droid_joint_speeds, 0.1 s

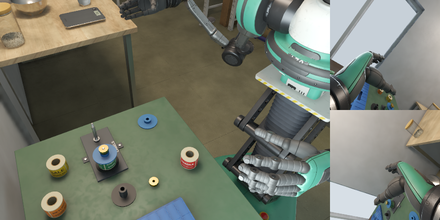R joints -11 14 71 133 84 -62 63, 341 -483 364, 81 58 6, 58 -81 -11, 96, tips 15 -12 123, 21 106 124, 4 106 125, -13 107 122, -28 104 102. L joints 7 22 5 132 58 -34 53, 498 140 376, 41 -91 -2, -86 -38 -34, 96, tips 15 12 123, 21 -106 124, 4 -106 125, -13 -107 122, -28 -104 102. Torso joints 279. Camera 796 263 749, -43 -56 -71, -79 61 0

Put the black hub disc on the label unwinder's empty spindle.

[0.00, -0.01, -0.03, 0.00, -0.03, 0.02, -0.01, 0.00, 0.000, 0.000, 0.000, 0.000, 0.000, 0.000, 0.000, 0.000, 0.000, 0.000, 0.000, 0.000, 0.000, 0.000, 0.000, 0.02, 0.00, -0.01, -0.02, 0.00, 0.00, 0.00, 0.00, 0.000, 0.000, 0.000, 0.000, 0.000, 0.000, 0.000, 0.000, 0.000, 0.000, 0.000, 0.000, 0.000, 0.000, 0.000, 0.000]
